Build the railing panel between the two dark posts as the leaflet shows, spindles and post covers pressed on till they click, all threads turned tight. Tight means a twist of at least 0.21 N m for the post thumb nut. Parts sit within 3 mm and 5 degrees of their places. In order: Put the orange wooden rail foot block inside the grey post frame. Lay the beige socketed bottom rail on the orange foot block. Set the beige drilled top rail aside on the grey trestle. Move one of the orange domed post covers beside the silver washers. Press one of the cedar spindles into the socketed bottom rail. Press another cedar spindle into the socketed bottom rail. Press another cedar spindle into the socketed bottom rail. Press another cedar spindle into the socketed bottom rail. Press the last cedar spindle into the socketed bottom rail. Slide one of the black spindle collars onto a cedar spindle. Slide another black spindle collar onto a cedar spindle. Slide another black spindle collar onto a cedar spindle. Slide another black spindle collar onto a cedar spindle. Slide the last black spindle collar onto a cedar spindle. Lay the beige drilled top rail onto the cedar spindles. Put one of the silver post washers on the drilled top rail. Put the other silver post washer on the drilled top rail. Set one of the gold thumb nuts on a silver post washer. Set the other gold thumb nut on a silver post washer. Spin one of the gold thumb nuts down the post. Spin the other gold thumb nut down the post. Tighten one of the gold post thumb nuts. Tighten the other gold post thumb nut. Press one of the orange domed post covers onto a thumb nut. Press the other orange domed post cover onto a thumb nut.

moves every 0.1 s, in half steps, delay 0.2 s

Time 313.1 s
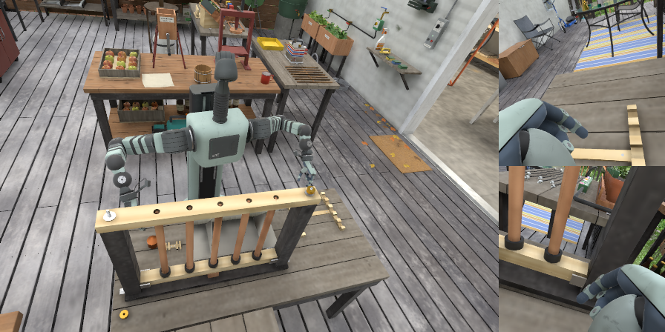C543 R427747408550587500501499400028t513511605i513567605m505536562r492534555e376722491 L607748493468587462424500565026t513487605i513434605m505464562r492466555e576720585

B497473517
B499486509
hold
hold
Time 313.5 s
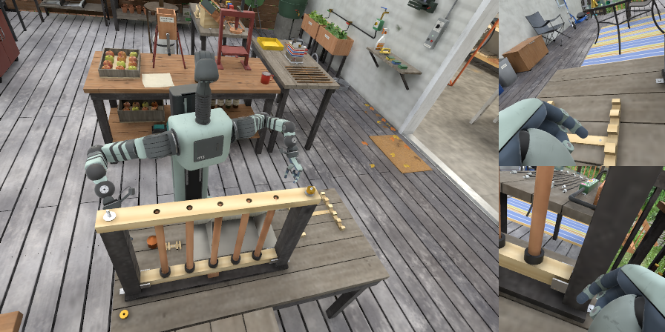C543 R418748397550587504509500400028t513511605i513567605m505536562r492534555e362722477 L592748496471587460419500559026t513487605i513434605m505464562r492466555e554720585

hold
hold
hold
hold
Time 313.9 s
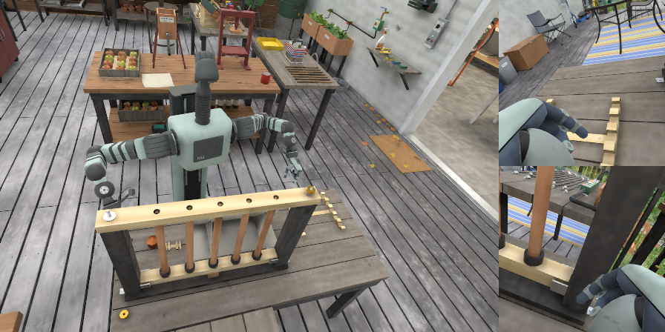C543 R419747397549587504509499400028t513511605i513567605m505536562r492534555e362722476 L592748496470587459419500559026t513487605i513434605m505464562r492466555e553720585

hold
hold
R494502487500496500500t500498500i500502500
R485508474501492502500t500497500i500503500
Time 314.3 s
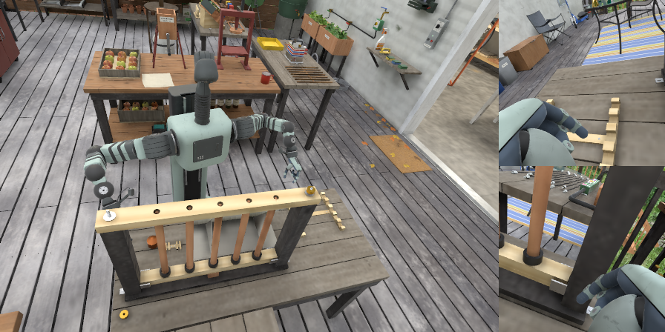C543 R419748397549587504509499400028t513511605i513567605m505536562r492534555e362722476 L591748496471587460419500559026t513487605i513434605m505464562r492466555e553720585

R473514453502488504500
R464520435502482504500
R461526419502478504500
R466532412501476506500
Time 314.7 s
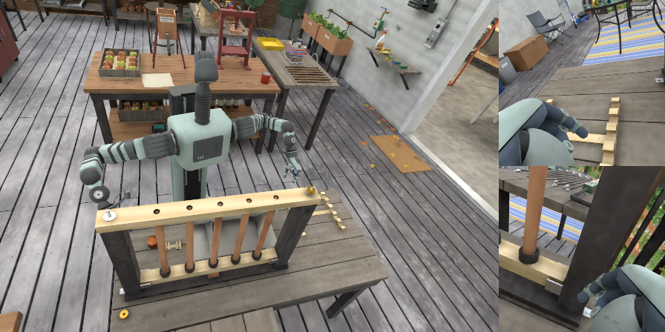C543 R416749392548587507515500401031t513509605i513569605m505536562r492534555e361720471 L591748496471587460419500559026t513487605i513434605m505464562r492466555e553720585

R477534407499474507500
R488536406498472505500
R501536406495474504500
R513536407494474505500
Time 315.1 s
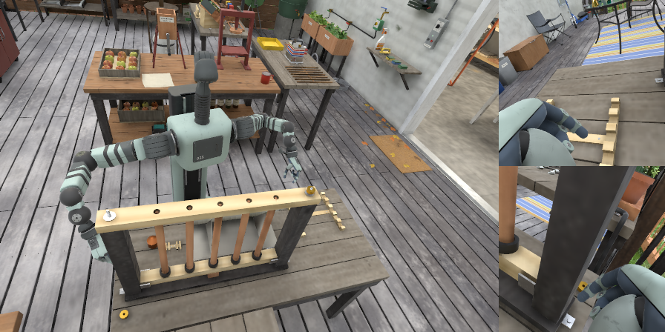C543 R409755374543589516532502405032t513509605i513570605m505536562r492534555e360711453 L591748496471587460419500559026t513487605i513434605m505464562r492466555e553720585

R521532412491476504500
R526530416491476504500
R533530426494478505500
R541532433494478505500
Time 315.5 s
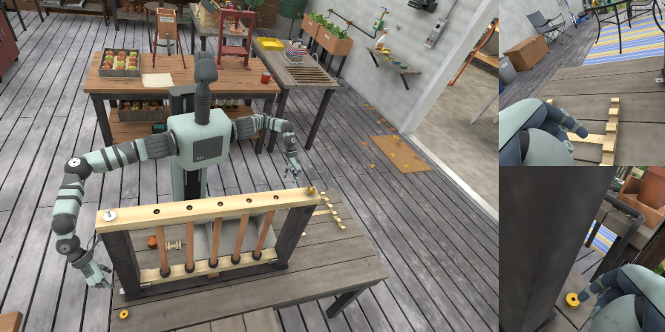C543 R411763354536591521550500413032t513509605i513570605m505536562r492534555e368697430 L591748496471587460419500559026t513487605i513434605m505464562r492466555e553720585

R544542443494478505500
R541550451494478505500
R531556467496482506500
R521556483497490504500
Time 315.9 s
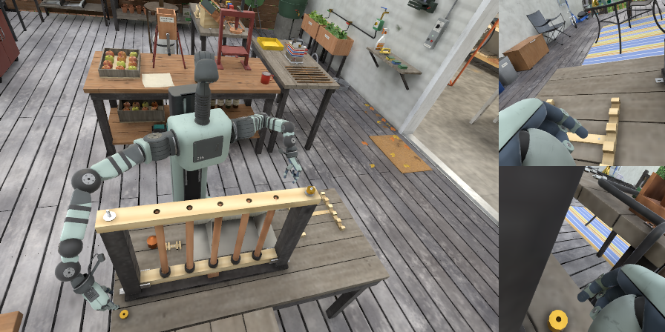C543 R419770340529593523564499423032t513509605i513570605m505536562r492534555e386693411 L592748496471587460419500559026t513487605i513434605m505464562r492466555e553720585

R511544495496496502500
R504530500498498501500
R500512500
R498504501
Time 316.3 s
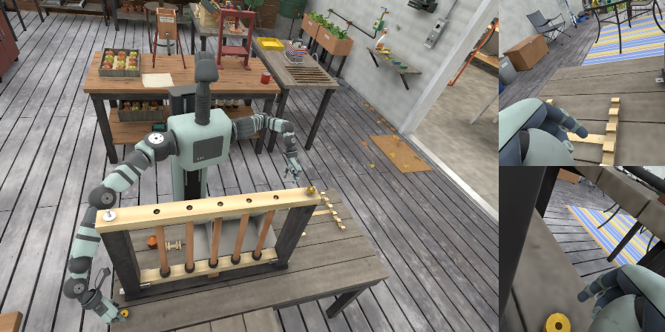C543 R424781335525594524571500430032t513509605i513570605m505536562r492534555e398705404 L592748496471587460419500559026t513487605i513434605m505464562r492466555e553720585

hold
hold
R501510502t500501500i500498500
R502520504t500505500i500494500
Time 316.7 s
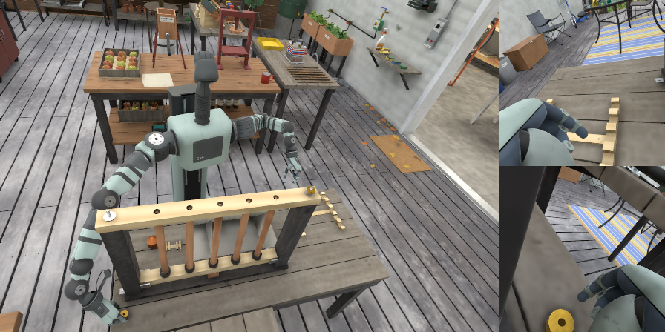C543 R425784335524594524571500430032t513509605i513570605m505536562r492534555e399708404 L591748496471587460419500559026t513487605i513434605m505464562r492466555e553720585

R504526505t500508500i500491500
R503524505t500511500i500489500
R503516505t500511500i500489500
Rt500509500i500495500
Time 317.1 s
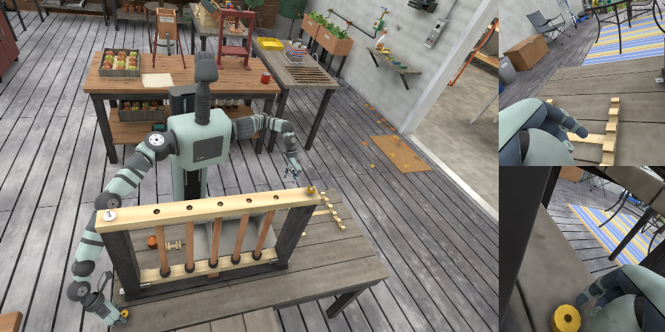C543 R425789336524594524571500430023t513514605i513563605m505536562r492534555e401711404 L592748496471587460419500559026t513487605i513434605m505464562r492466555e553720585

Rt500504500i500496500
Rt500503499i500496499
Rt501508497i502490497m500500498r500500498
Rt501514496i502485496m500500497
Ri502486496r500500497
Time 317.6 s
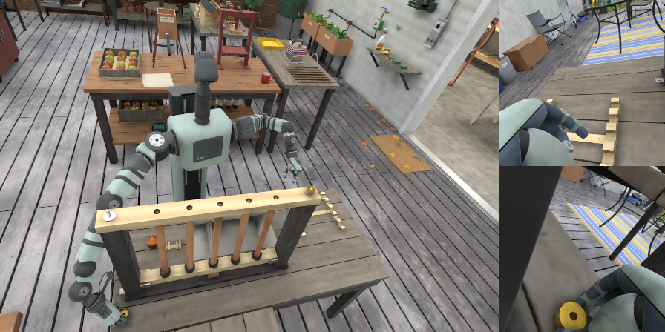C543 R426790336524594524571500430014t513520605i512558606m505536562r492534555e402713405 L592748496471587460419500559026t513487605i513434605m505464562r492466555e553720585

Rt501515496m500500497
R498496501m500500497r500500498
R498486501r500500498
R498472501
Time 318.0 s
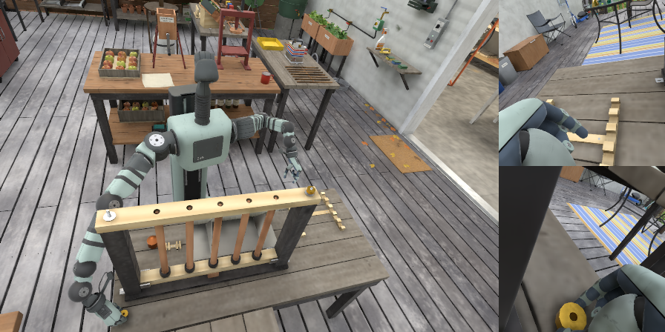C543 R426790336524594524571500430013t513521604i513556605m505536559r492534553e402713405 L591748496471587460419500559026t513487605i513434605m505464562r492466555e553720585

R498448501i502486496m500500497r500500498
R496426500
R489404496501498497500r500500498
R486392494503496496500
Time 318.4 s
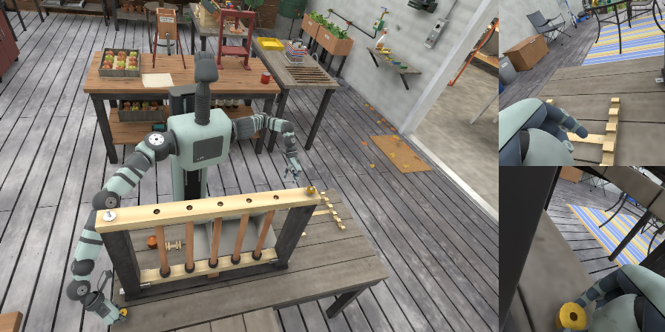C543 R425785336524594524571500430012t513521604i513556605m505536556r492534551e399707404 L591748496471587460419500559026t513487605i513434605m505464562r492466555e553720585

R484384490505496497500t501514496m500501499r500501498
R483380488
R486378489503498496500
R491378491
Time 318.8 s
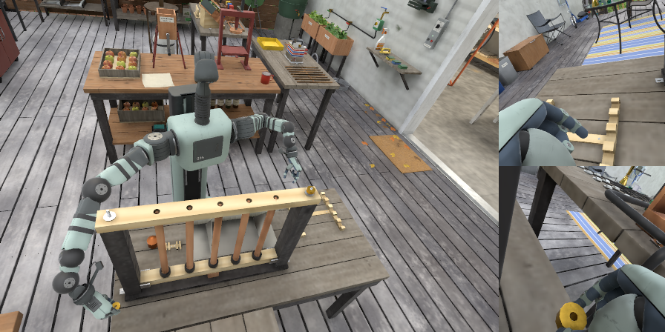C543 R422763334525593526573500431012t513521604i512556605m505537554r492534548e395693405 L591748496471587460419500559026t513487605i513434605m505464562r492466555e553720585

R495378494r500501499
R501376497
R503376501e520444504
R505376502e527448505
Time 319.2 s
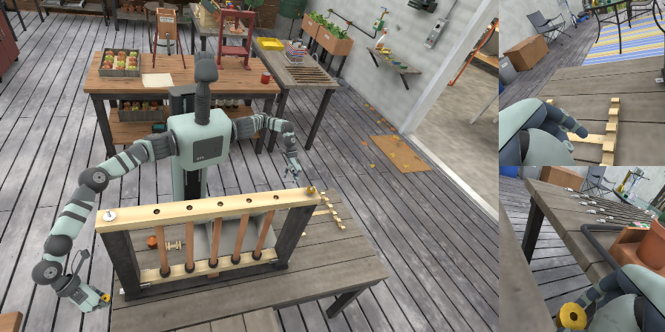C543 R420738332526593527573499432013t513521604i512556605m505537553r492535547e395681406 L591748496471587460419500559026t513487605i513434605m505464562r492466555e553720585

R507376505499502503500e525446506
R507378510497502504500e525446510
R510382511497502504500
R510394511497502504500
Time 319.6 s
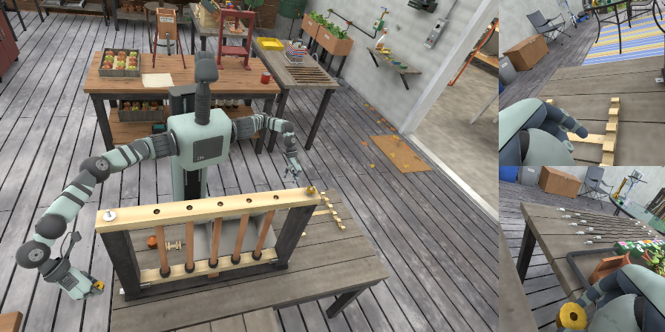C543 R420712332526593526573500431013t513521604i512556605m505537553r492536547e399669408 L592748496471587460419500559026t513487605i513434605m505464562r492466555e553720585

R510420511497502504500
R506448508
R503474505
hold
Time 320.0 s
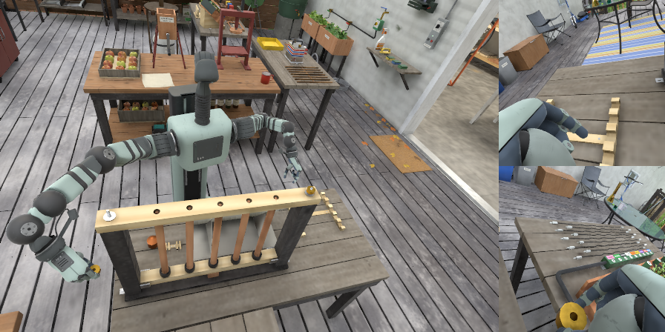C543 R422692333524594524572500430013t513521604i512556605m505537553r492536547e404660409 L592748496471587460419500559026t513487605i513434605m505464562r492466555e553720585

hold
hold
hold
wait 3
R499496503 L499496503
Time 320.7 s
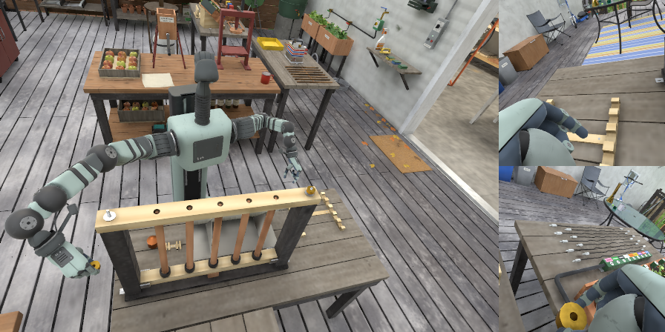C543 R423687334523594524571500430013t513521604i512556605m505537553r492536547e405659410 L592748496471587460419500559026t513487605i513434605m505464562r492466555e553720585

R499486503e500484500 L499486503e500486500
R500472504e498468501 L498472501e500472500
R499458503e500458500 L500460500e502458499
R499448503e504456498 L501450502e504452500
R499438503e509454496 L501440502e506448499
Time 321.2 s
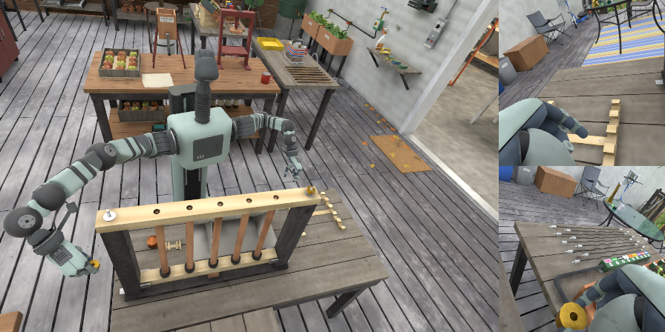C543 R423686334523594524571500430013t513521604i512556605m505537553r492536547e405656410 L591746496471587460419500559026t513487605i513434605m505464562r492466555e553717585

R501444502e505454497 L499446503e504450500
R501450502e502454499 L499452503e503452501
R499456503e500454500 L499456503e500456500
R499454503e500454500 L499454503e500454500
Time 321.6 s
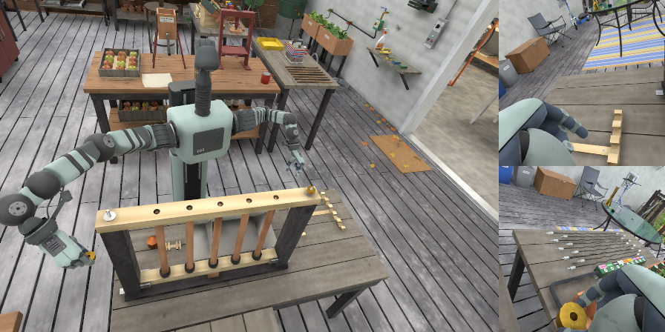C543 R423674334524594524571500430013t513521604i512556605m505537553r492536547e406646409 L592735496471587460419500559026t513487605i513434605m505464562r492466555e553707585

R499450503e502454499 L499452503e502452499
R499452503e502454499 L501454502e502454499
R500452504e502454499 L500452500e502452499
R500456504e500454500 L498456501e500454500
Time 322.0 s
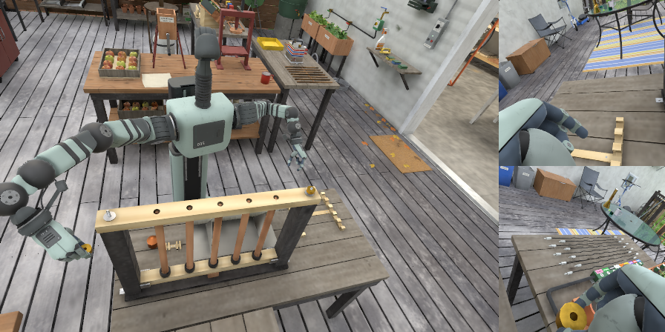C543 R423664334524594524571500430013t513521604i512556605m505537553r492536547e405637409 L591724496471587460419500559026t513487605i513434605m505464562r492466555e553697585

R499462503e496454502 L499464503e497460499
R499476503e495468503 L499480503e496474500
Re496486502
hold
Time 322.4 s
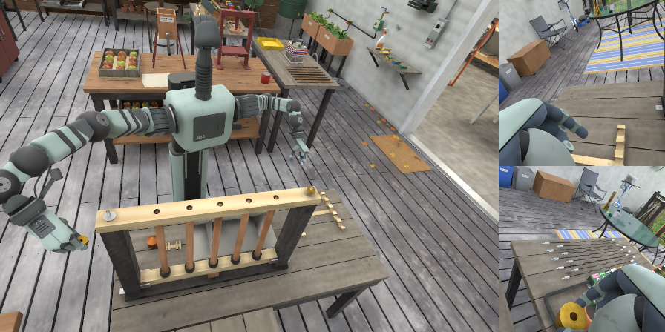C543 R423655334523594524571500430013t513521604i512556605m505537553r492536547e405627409 L591716496471587460419500559026t513487605i513434605m505464562r492466555e553688585

L501498502
hold
hold
B498500497
B492501485
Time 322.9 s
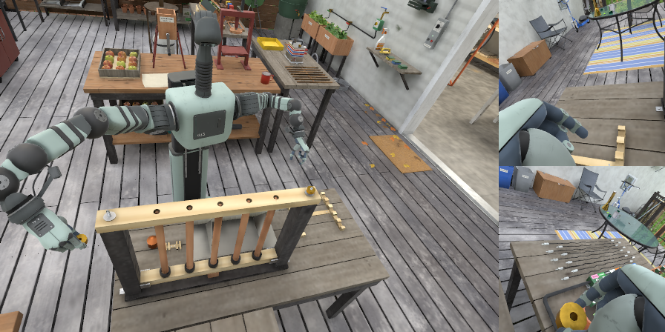C543 R423654334523594524571500430013t513521604i512556605m505537553r492536547e404625410 L592714496471587460419500559026t513487605i513434605m505464562r492466555e553686585

B482503467
B473505450
B467507440
B466507438
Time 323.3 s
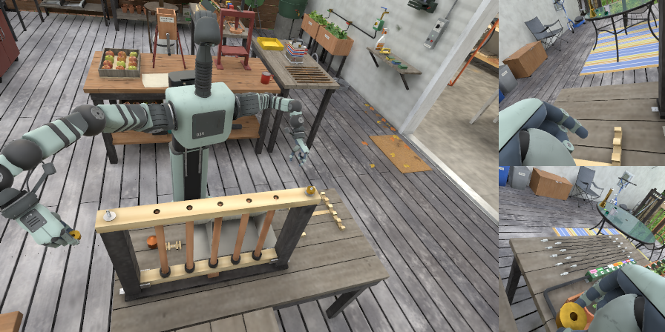C543 R414654338524594523568500427013t513521604i512556605m505537553r492536547e399625416 L590715492469587461422499562026t513487605i513434605m505464562r492466555e554686585

B469506445
B476504457
B487502476
R505502493
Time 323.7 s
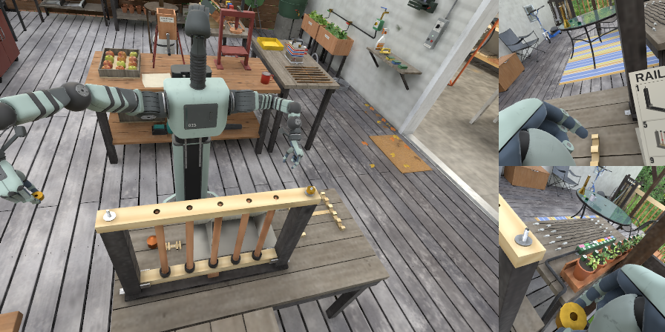C543 R383653363528594518556499417013t513521604i512556605m505537553r492536547e379625442 L581714488463587466432500573026t513487605i513434605m505464562r492466555e561686582

hold
hold
hold
hold
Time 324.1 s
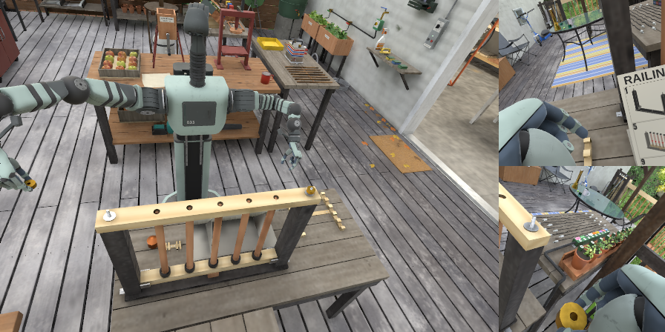C543 R373653372529594517551500414013t513521604i512556605m505537553r492536547e376625449 L578714485461587468437500577026t513487605i513434605m505464562r492466555e564686581

hold
hold
hold
hold
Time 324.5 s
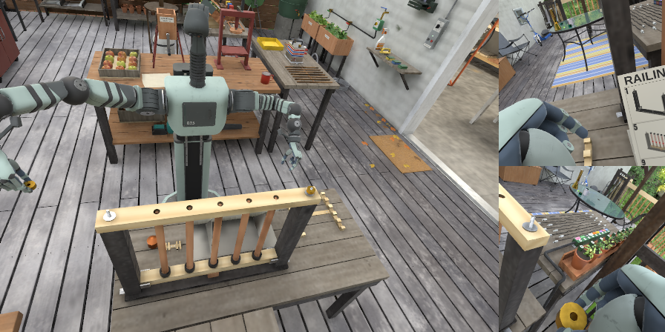C543 R374654372529594517551500414013t513521604i512556605m505537553r492536547e375625449 L578714485461587468437500577026t513487605i513434605m505464562r492466555e563686581

hold
R518496505500504500500
R539494508500510500500
R572492511499518498500
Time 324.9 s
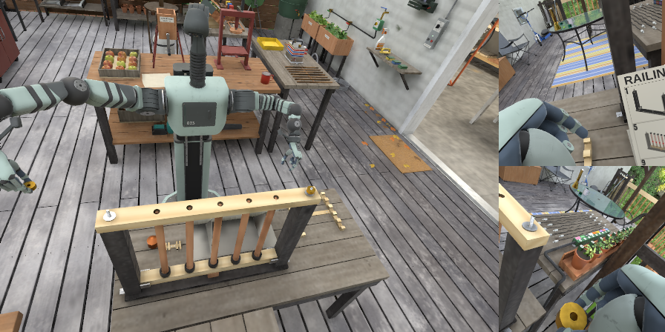C543 R374654371529594517551500414013t513521604i512556605m505537553r492536547e376625449 L578714484461587469437500577026t513487605i513434605m505464562r492466555e563686581

R598490514500524500500
R616486519500528500500
R622486518500532500500
R622490512500532500500
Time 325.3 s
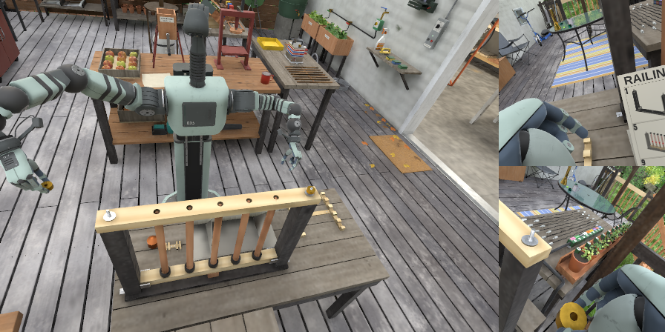C543 R387653373531594514541500409013t513521604i512556605m505537553r492536547e372618458 L578714484461587469437500577026t513487605i513434605m505464562r492466555e563686581

R614494502498530501500
R599502485498524501500
R582508467500518500500
R558514454500512500500
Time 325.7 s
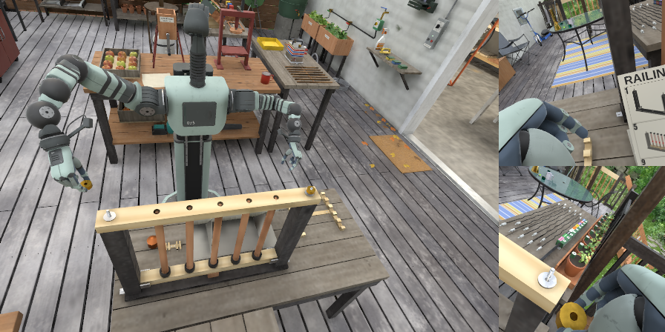C543 R412651375533594506519499402013t513521604i512556605m505537553r492536547e372613463 L578714484461587469437500577026t513487605i513434605m505464562r492466555e563686581

R536516447500506500500
R517514456
R507510472
R501504488
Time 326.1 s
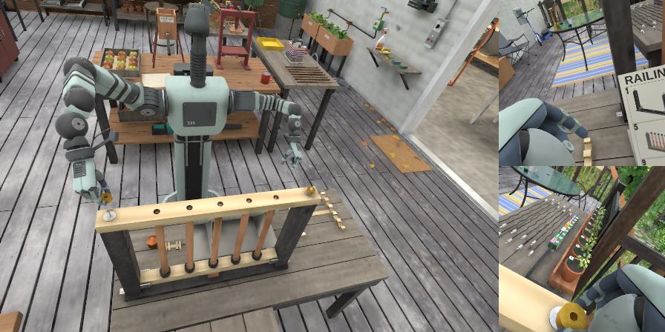C543 R426654366533595503510500400013t513521604i512556605m505537553r492536547e382612455 L578714484461587469437500577026t513487605i513434605m505464562r492466555e563686581

hold
hold
hold
Rt500513497
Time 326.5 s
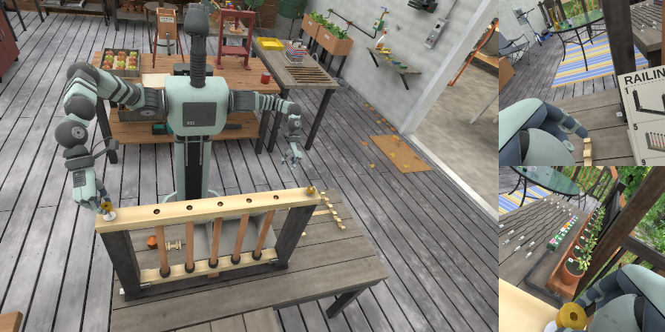C543 R427656361533594503510500400013t513521604i512556605m505537553r492536547e385613452 L578714484461587468437500577026t513487605i513434605m505464562r492466555e563686581

hold
R496496502
hold
hold
